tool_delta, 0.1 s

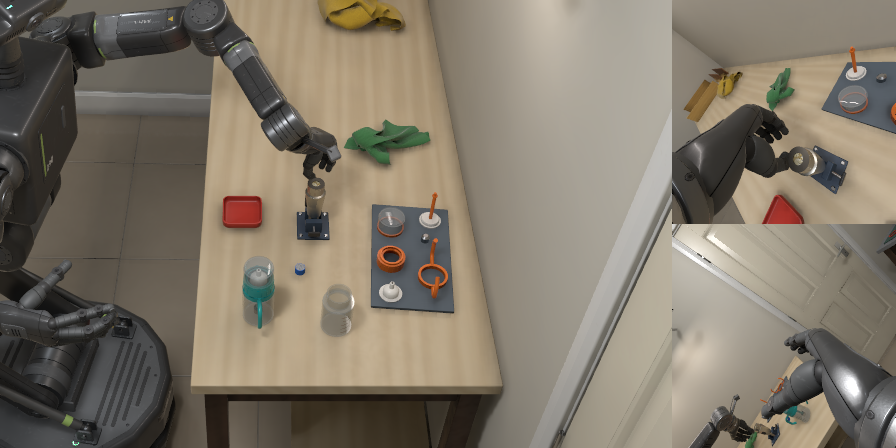R -311 1173 945, 73 -7 69, 69 3 -73, 96, tips 15 -12 123, 21 106 124, 4 106 125, -13 107 122, -28 104 102. L 59 1372 1442, 2 100 1, -55 2 -83, 27, tips 7 -33 121, 21 -76 125, 4 -75 125, -13 -76 122, -28 -78 109. Base. Camera 2356, 5 73 69, 100 -7 0

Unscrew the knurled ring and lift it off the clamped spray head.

R498504496500500500500 L508522505498499505547t520547500i500500500m500500500r500500500l500500500 B500500497
